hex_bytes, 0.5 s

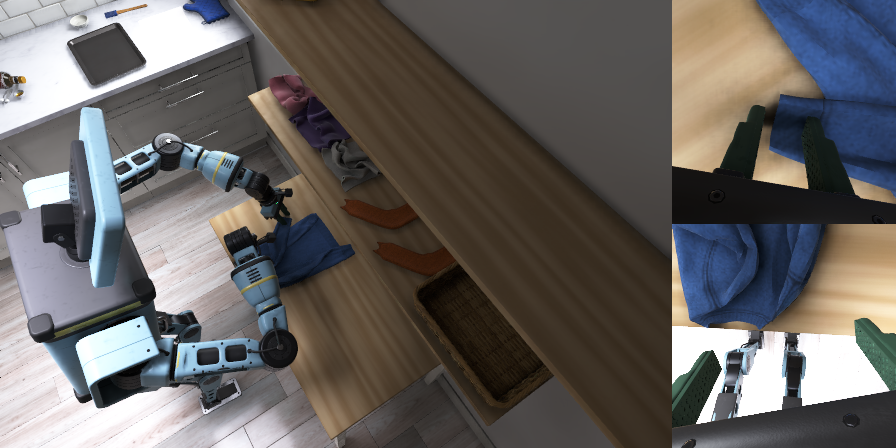R -271 1265 568, 3 100 6, 74 2 -67, 110. L -212 1420 850, 36 93 -7, -22 1 -98, 32. Base. Camera 2236, -1 87 50, 100 1 0

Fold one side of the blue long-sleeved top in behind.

80080080080080080000F7FC81B80F7FE80A7FED1F800800800
